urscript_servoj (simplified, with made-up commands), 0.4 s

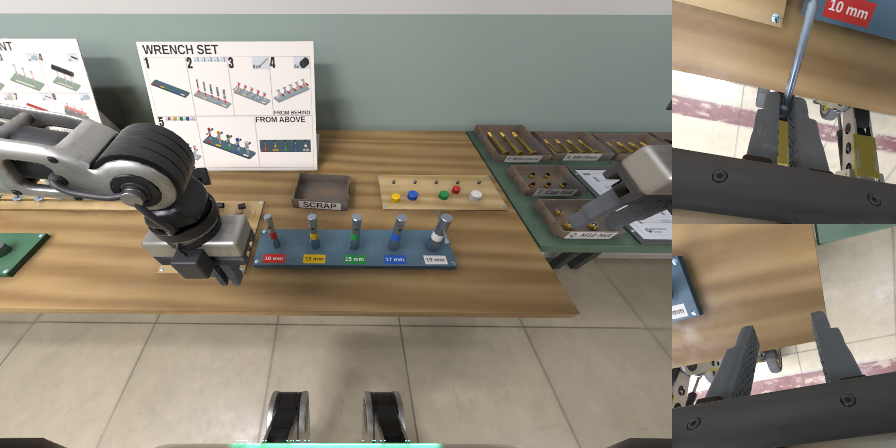R joints 137 93 -124 126 -90 92 -146, 347 -378 165, 21 0 -98, -1 -100 0, 44. L joints 109 51 -116 136 -89 73 -98, 300 166 83, 0 -2 -100, -1 -100 2, 9. Torso joints 360. Base. Head 0 50. Camera 117 0 429, 64 0 -77, 0 -100 0
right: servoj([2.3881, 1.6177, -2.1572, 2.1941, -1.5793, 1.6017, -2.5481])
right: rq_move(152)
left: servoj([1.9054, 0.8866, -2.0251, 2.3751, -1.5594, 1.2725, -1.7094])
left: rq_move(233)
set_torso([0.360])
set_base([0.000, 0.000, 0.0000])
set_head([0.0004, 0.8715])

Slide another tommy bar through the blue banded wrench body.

left: servoj([1.8388, 0.4101, -1.8990, 2.2000, -1.5032, 1.2162, -1.4091])
left: rq_move(254)
set_base([0.000, 0.000, 0.0002])
